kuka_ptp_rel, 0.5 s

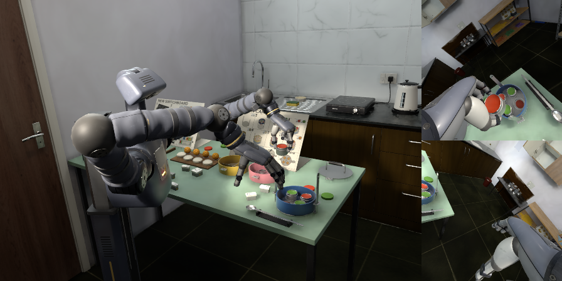R joints -6 130 26 121 105 -56 50, 463 -270 323, 0 0 -100, 100 0 0, 96, tips 15 -12 123, 21 106 124, 4 106 125, -13 107 122, -28 104 102. L joints 85 48 -62 97 84 -80 15, 575 182 251, -6 -4 -100, -83 55 3, 27, tips 15 -18 124, 15 -74 125, 6 -45 63, -10 -43 56, -22 -42 51. Torso joints 628. Base. Camera 441 -1147 764, -11 94 -33, 99 9 -7

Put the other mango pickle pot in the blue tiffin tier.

R: PTP_REL {A1 -0.05, A2 0.00, A3 -0.05, A4 0.06, A5 -0.10, A6 0.09, A7 0.08}
L: PTP_REL {A1 -4.96, A2 -4.29, A3 -0.25, A4 -8.59, A5 9.90, A6 2.24, A7 -23.74}
L: GRIP(11.8)
